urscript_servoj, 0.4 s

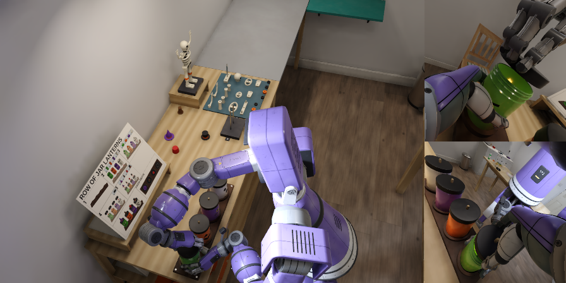R joints 98 -5 -97 53 109 -107 -136, 419 39 168, -2 -2 -100, -96 -29 3, 82, tips 15 1 125, 21 98 127, 4 97 125, -12 94 122. L joints 31 15 -72 93 123 92 -5, 425 39 62, 90 -24 -37, -26 -97 0, 77, tips 15 -1 125, 21 -98 127, 4 -89 125, -12 -91 122. Torso joints 480. Base. Camera 190 639 1552, 10 -63 -77, -99 -8 -6
servoj([1.7056, -0.0801, -1.6881, 0.9215, 1.9087, -1.8752, -2.3803]) # right
rq_move(37) # right
set_thumb([0.015, 0.001, 0.125]) # right
set_index([0.021, 0.098, 0.127]) # right
set_middle([0.004, 0.097, 0.125]) # right
set_ring([-0.012, 0.094, 0.122]) # right
servoj([0.5369, 0.2671, -1.2616, 1.6237, 2.1467, 1.5970, -0.0822]) # left
rq_move(50) # left
set_thumb([0.015, -0.001, 0.125]) # left
set_index([0.021, -0.098, 0.127]) # left
set_middle([0.004, -0.089, 0.125]) # left
set_ring([-0.012, -0.091, 0.122]) # left
set_torso([0.480])
set_base([0.000, 0.000, 0.0000])

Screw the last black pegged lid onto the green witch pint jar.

servoj([1.6961, -0.0881, -1.6789, 0.9066, 1.8910, -1.8740, -2.3911]) # right
rq_move(76) # right
set_thumb([0.016, 0.035, 0.123]) # right
set_index([0.020, 0.081, 0.129]) # right
set_middle([0.005, 0.081, 0.124]) # right
servoj([0.5369, 0.2682, -1.2618, 1.6252, 2.1478, 1.5956, -0.0830]) # left
rq_move(95) # left
set_thumb([0.014, -0.035, 0.123]) # left
set_index([0.021, -0.084, 0.129]) # left
set_middle([0.004, -0.075, 0.124]) # left
set_ring([-0.012, -0.084, 0.122]) # left
set_base([0.000, 0.000, -0.0001])
